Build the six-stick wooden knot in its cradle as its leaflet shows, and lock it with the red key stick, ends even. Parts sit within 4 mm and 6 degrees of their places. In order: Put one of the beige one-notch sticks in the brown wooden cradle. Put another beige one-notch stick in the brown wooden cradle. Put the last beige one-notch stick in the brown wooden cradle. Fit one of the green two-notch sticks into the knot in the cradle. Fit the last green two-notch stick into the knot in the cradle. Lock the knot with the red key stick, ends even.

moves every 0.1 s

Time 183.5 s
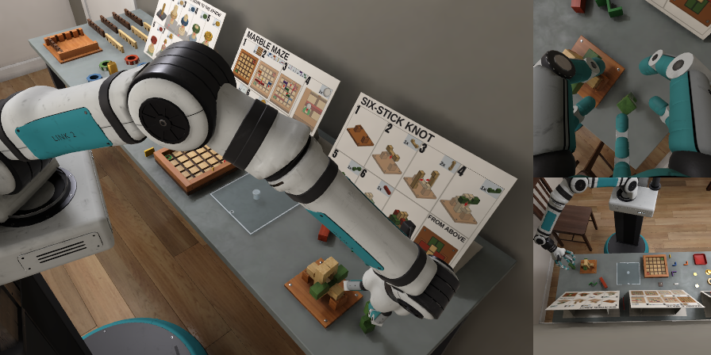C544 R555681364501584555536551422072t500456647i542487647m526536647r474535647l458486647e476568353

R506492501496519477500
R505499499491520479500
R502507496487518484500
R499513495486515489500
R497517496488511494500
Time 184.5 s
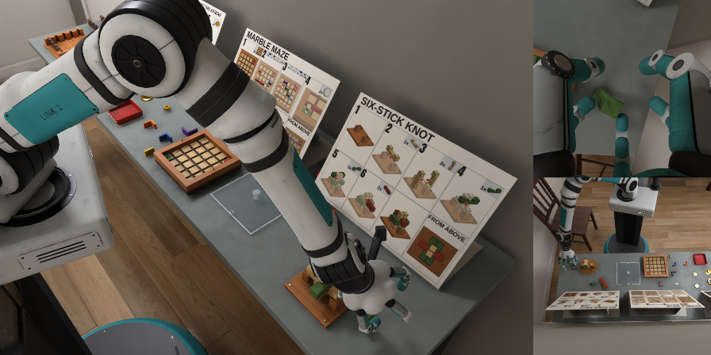C544 R558691360548585522515517403072t500456647i542487647m526536647r474535647l458486647e469555360

R499502500
hold
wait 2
Rt500504500i496501500m498497500r502497500l503501500
Rt500507500i493502500m496494500r504494500l507502500
Rt500510500i490503500m494492500r506492500l510503500
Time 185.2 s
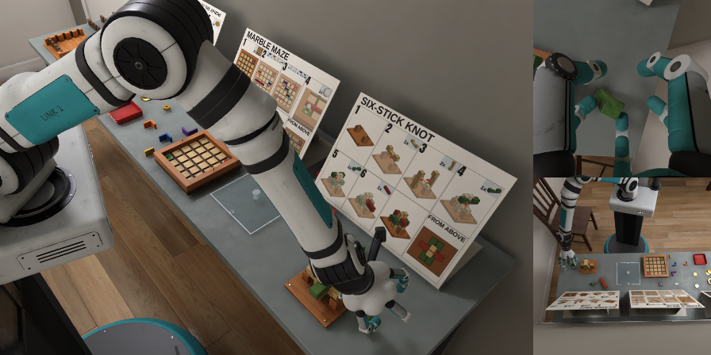C544 R558691360548585522516517403066t500459647i539487647m525534647r476533647l461487647e470555359

Rt500510500i493502500m493491500r507491500l511503500
Rt500503499i496501499m497497499r503497499l503501499
Rt500501500i498501500m499499500r501499500l501500500
Rt500502500i496501500m499498500r501498500l502501500
Ri497501499m498497499r502497499l503501499
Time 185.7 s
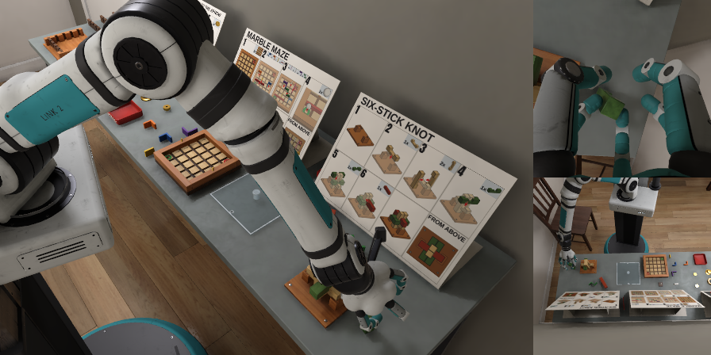C544 R558691360548585522516517403048t500468647i531490647m519526647r481526647l469490647e470555359

Rt500502499
Rt500501500i499501500m499499500r500499500l500501500
Rt500502500i498501500m499498500r501497500l502501500
Rt500502500
Ri497501499r502497499
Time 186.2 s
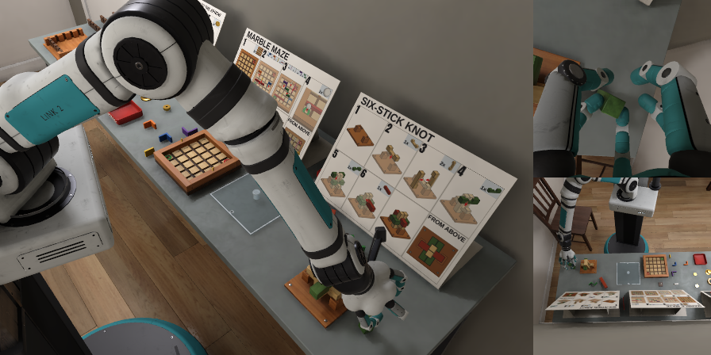C544 R558691360548585522516517403043t500471646i528491646m517524646r483525647l470489646e470555359

Rt500499500i501500500m500501500r499500500l501501500
Ri501499501m501501501r499500500l501502500
R500499501
R501499501r499499500l501502500
R504499502l501502500
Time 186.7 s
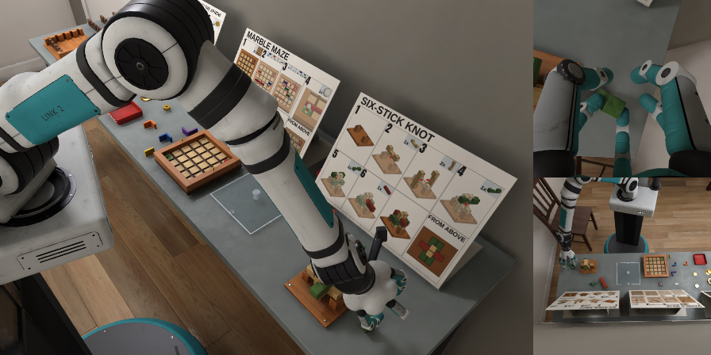C544 R559691361548585522516517403045t500470646i529490647m518524647r482526647l471490647e470555360

R508500504
R511501506r499498500l501502500
R514502506
R516503507l501502500
R518505508l501503500
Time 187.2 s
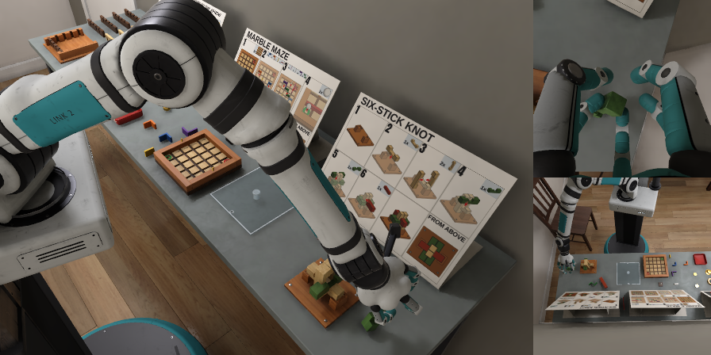C544 R566693364548585522516517403045t500470646i529490647m518524647r482525647l471490647e473559361

R519508509
R518510509r500497499l501503499
R517512508
R516514507
R513516506
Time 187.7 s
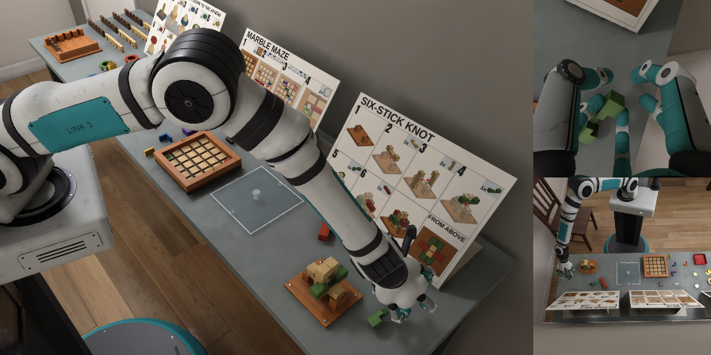C544 R576700369548585522516517403045t500470646i529490647m518524647r482525647l471491647e479569364

R510515505r500496499
R507514504
R504512502
R502510501
R501506501l502503499
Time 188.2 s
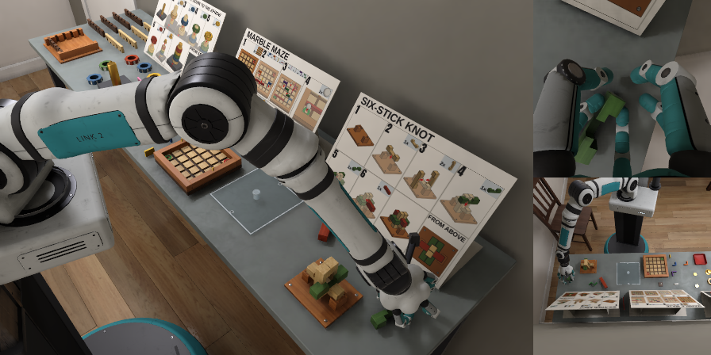C544 R580708370548585522516517403045t500470646i529490647m518524647r482525647l471490647e482578365

R500503501
hold
Rl502503498
hold
Rr499496499
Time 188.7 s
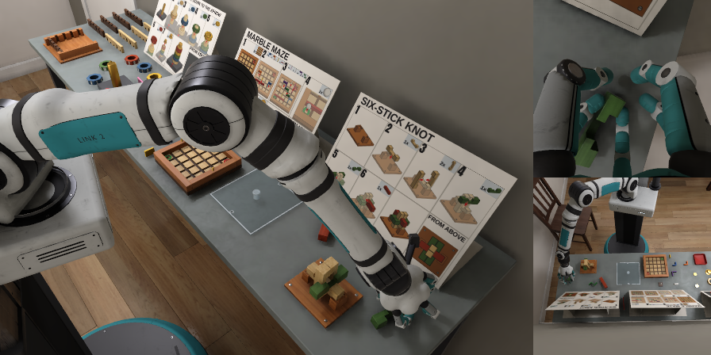C544 R580708370548585522516517403044t500470646i529490647m518524647r482525647l471491646e483579365

Rt500498500i502500500m501501500r498497499l500502499
Rt500495500i505499500m503504500r496500499l496501499
Rt500492500i508498500m505507500r493504499l492500500
Rt500491500i509497500m506508500r491508499l489499500
Rm504506500r492508499l489498500
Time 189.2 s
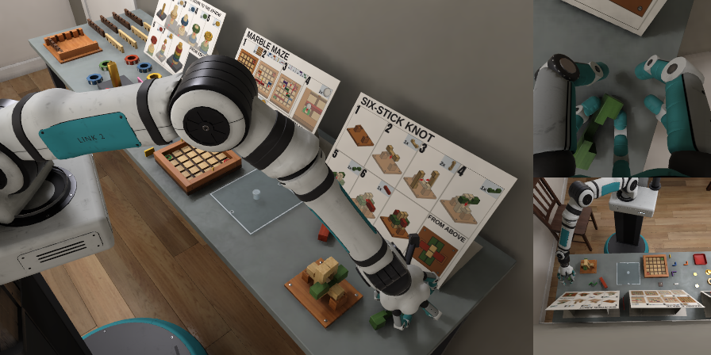C544 R580708370548585522516517403062t500461646i537488647m523531647r475530646l462490646e483579365

Rr497506500l494497500
Ri502499500r501503501l499498501
R499497500l502499501
R499494500r502500501
R499487500
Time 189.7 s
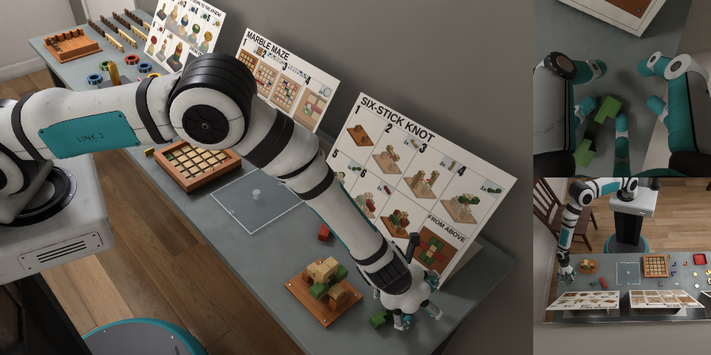C544 R580707370548585522516517403067t500459646i539487647m524533647r475534647l460487647e482578365

R499481500
R499475500
R498473500
R499476500
R499483500
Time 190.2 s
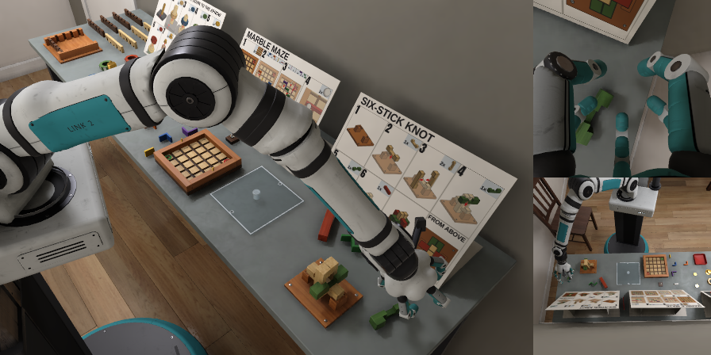C544 R580695370548585522516516403067t500459646i539487647m524533647r475534647l460488647e479569365

R499491500
hold
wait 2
Rt500498501i503499501m501502501r499501501l497499501
Rt500487504i519494503m507510503r493510503l481493503
Rt500473504i540487501m517524503r483523503l459486500
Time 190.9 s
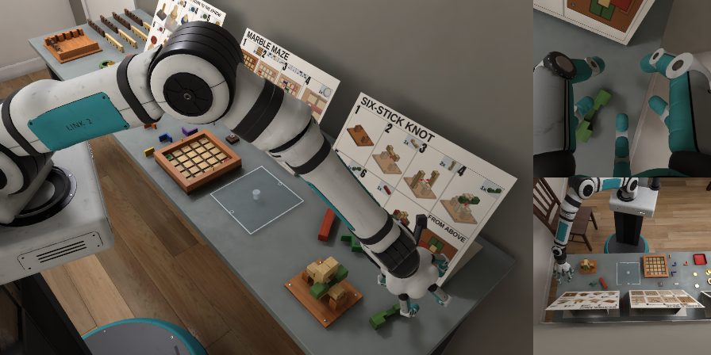C544 R580693370548585522516517403073t500455648i544486648m526536648r474536648l456486648e478568365

Rt500460500i560481488m524533500r476533500l445482491
Rt500464497i554483481m520528498r480527498l446482480
Rt500478496i530490486m514519496r487519496l470490486
Rt500490497i513496491l486495491
Rt500497499i507498494l493498494
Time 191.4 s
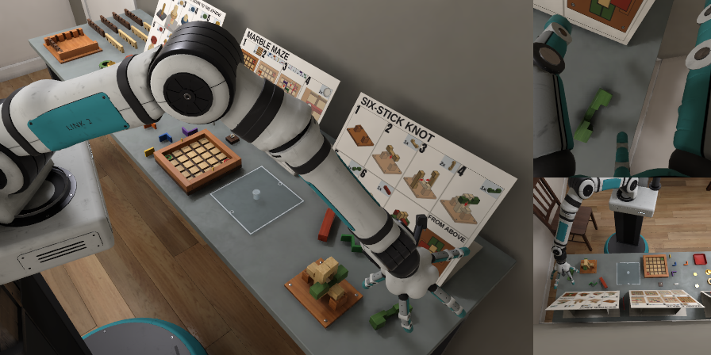C544 R580694370548585522516517403158t500410647i608465634m553572647r448572647l393465634e478568365

Ri504499496m501501499l493498494
R499498500499499500500t500508500i504498496m498498500r501498500
R498498500498496500500t500512500m496495500r503495500l497499498
R497499499497491500500t500512500i502499498m495492500r505492500
R496499497495485500500t500509499m494492499r506491499
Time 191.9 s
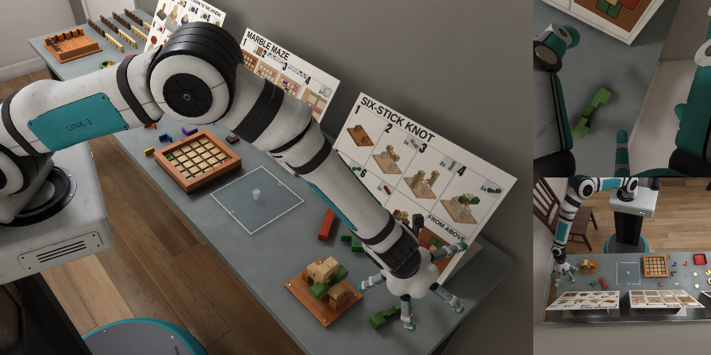C544 R579693370546586523525513404145t500422647i612463629m548566647r452566647l387463629e478568365

R495499495492480501500t500506499m494492499r506491499
R494499494490475501500t500505500m494492500r506492500
R493499494489472501500t500504500m497496500r503496500
R492499493489470502500t500505500m497496500r503496500
R492499494488470503500t500505500m497496500r503496500
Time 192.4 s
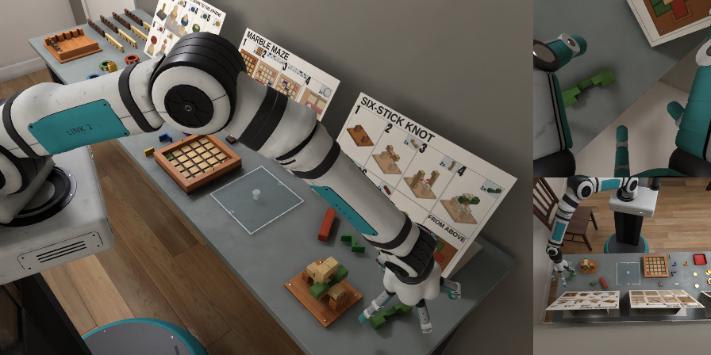C544 R576694367531592526569497428124t500431646i613463629m541557647r459557646l387463629e479570363

R492500494488471503500t500501500
R492500495488471504500t500501500
R492500495487471504500t500499500m499498500r502498500
R493500495487471505500t500508500i497501503m495493500r505493500l502501502
R493501495487472506500t500501500i500501500m500499500r500501500l500501500
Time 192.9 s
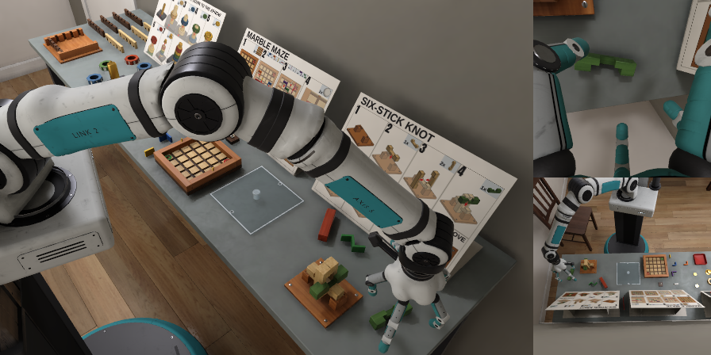C544 R571695363511598514597492478111t500435647i612463630m537551647r463551647l388464630e481574364

R493500495488474506500i500500499m501501500r499502500l500500499
R494499496490478505500i501500499l499499499
R496500496492484504500l499499499
R497500497494489503500
R498499499496493502500
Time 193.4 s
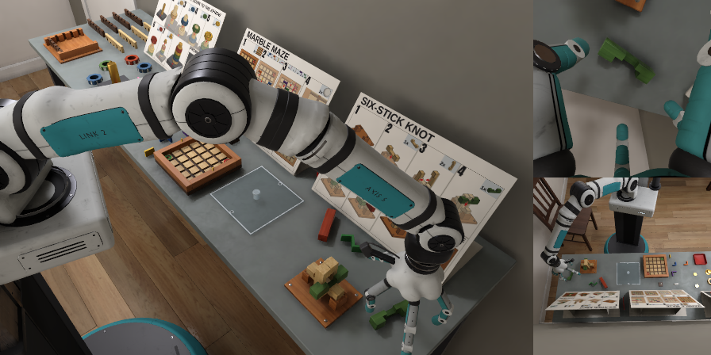C544 R569695361501600501599499512117t500433647i613464629m539554647r461554647l388463630e483578368

hold
Rl498500498
hold
hold
R499503500l497499497
R499508501
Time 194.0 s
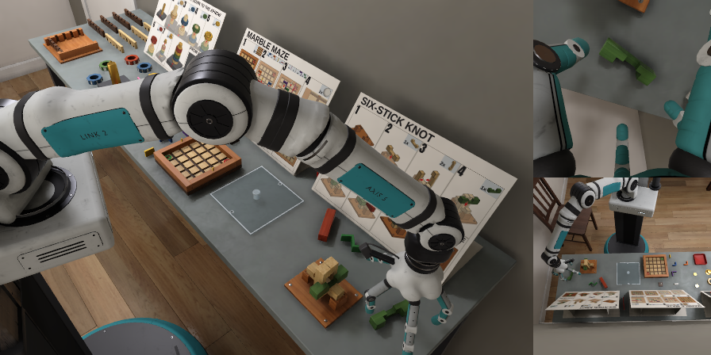C544 R569696361500600500599500513117t500433647i613464629m539554647r461554647l389464631e483578368

R499516501
R500521501l498499498
R500521501500500500500
R500518500
R499515500l500500499
